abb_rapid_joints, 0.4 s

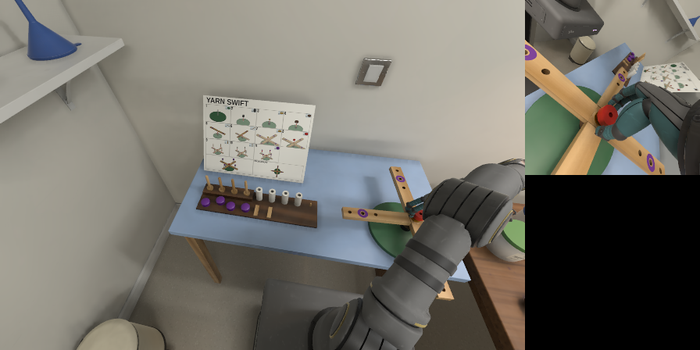R joints 29 48 -26 68 41 100 -147, 413 -247 118, 0 0 -100, -1 100 0, 41, tips 13 12 105, 18 66 105, 3 67 105. Torso joints 514. Base. Camera 16 171 682, 64 11 -76, 17 -99 0
MoveAbsJ [28.6,47.8,-25.8,67.5,40.9,99.7,-146.8], vmax, fine, tool0;
g_MoveTo 41.5;
Set_thumb [12.9,12.3,104.5];
Set_index [17.5,66.2,105.3];
Set_middle [3.2,66.6,105.3];
Set_torso [514.0];
Set_base [0.0,0.0,0.0];

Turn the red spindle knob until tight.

MoveAbsJ [28.6,49.8,-24.7,63.8,37.7,102.8,-151.1], vmax, fine, tool0;
g_MoveTo 41.9;
Set_thumb [12.7,12.5,104.5];
Set_index [17.5,66.4,105.3];
Set_middle [3.3,67.1,105.3];
Set_base [0.2,0.0,0.0];
